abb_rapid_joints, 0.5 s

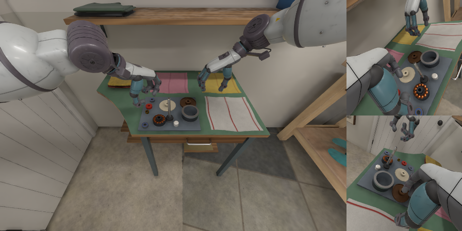R joints -19 139 37 95 -23 45 106, 753 -187 882, 0 0 -100, 10 100 0, 60, tips 21 18 153, 30 98 155, 6 98 154. L joints 123 58 -83 128 72 -63 42, 639 99 905, -4 -5 -100, -83 56 0, 26, tips 24 -26 133, 25 -90 135, 8 -54 93. Torso joints 288. Base. Head 0 48. Camera 254 0 1236, 67 0 -74, 0 -100 0
T_ROB_R: MoveAbsJ [-18.8,139.0,37.4,95.2,-22.9,44.7,106.0], vmax, fine, tool0;
T_ROB_R: g_MoveTo 60.0;
T_ROB_R: Set_thumb [21.4,17.8,153.2];
T_ROB_R: Set_index [29.6,98.2,154.5];
T_ROB_R: Set_middle [6.1,98.2,154.2];
T_ROB_L: MoveAbsJ [123.3,57.6,-83.0,128.1,71.5,-63.3,41.6], vmax, fine, tool0;
T_ROB_L: g_MoveTo 25.7;
T_ROB_L: Set_thumb [24.2,-26.0,133.3];
T_ROB_L: Set_index [24.8,-90.2,135.4];
T_ROB_L: Set_middle [8.3,-54.2,92.8];
Set_torso [288.5];
Set_base [0.0,0.0,0.0];
Set_head [0.1,48.0];

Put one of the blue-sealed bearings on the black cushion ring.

T_ROB_R: g_MoveTo 60.6;
T_ROB_R: Set_thumb [21.6,17.6,153.2];
T_ROB_R: Set_index [29.6,99.2,155.0];
T_ROB_R: Set_middle [6.1,98.3,154.2];
T_ROB_L: MoveAbsJ [115.9,61.4,-85.9,132.5,55.6,-64.5,56.8], vmax, fine, tool0;
T_ROB_L: g_MoveTo 26.1;
T_ROB_L: Set_thumb [24.3,-26.3,133.3];
T_ROB_L: Set_middle [8.3,-54.2,92.9];
Set_base [0.1,-0.1,0.0];
Set_head [-0.1,48.0];
